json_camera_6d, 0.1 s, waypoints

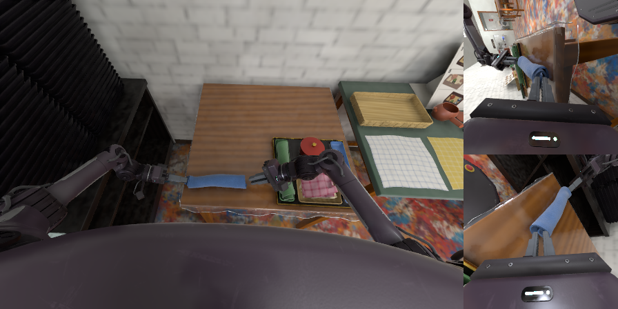R 85 102 724, -78 28 56, -50 -82 -29, 9. L -196 105 752, 93 23 30, -36 29 89, 4. Base. Head 3 60. Camera 1433, 0 -50 -87
{"right": {"position": [0.085, 0.102, 0.724], "rotation": [-0.381, 0.507, -0.774, -0.498, -0.817, -0.290], "gripper": 0.009}, "left": {"position": [-0.196, 0.105, 0.752], "rotation": [-0.115, 0.931, -0.346, -0.361, 0.286, 0.888], "gripper": 0.004}, "base": [0.000, 0.000, 0.000], "head": [0.051, 1.048]}

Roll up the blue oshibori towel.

{"right": {"position": [0.080, 0.093, 0.712], "rotation": [-0.263, 0.717, -0.646, -0.666, -0.619, -0.416], "gripper": 0.070}, "left": {"position": [-0.196, 0.105, 0.752], "rotation": [-0.115, 0.931, -0.348, -0.361, 0.287, 0.887], "gripper": 0.004}, "base": [0.000, 0.000, 0.000], "head": [0.052, 1.041]}
